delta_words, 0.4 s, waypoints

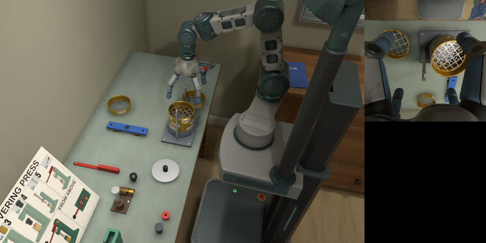R 23 894 1035, 0 100 0, -85 0 -52, 154, tips 0 -87 158, 87 0 158, 0 87 158, -87 0 158. Base. Camera 1878, 0 73 69, 100 0 0

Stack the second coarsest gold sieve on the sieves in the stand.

R right 39 down 98 away 109 tipaway 0 open 1t500500500i500500500m500501500r500500500 B500500500
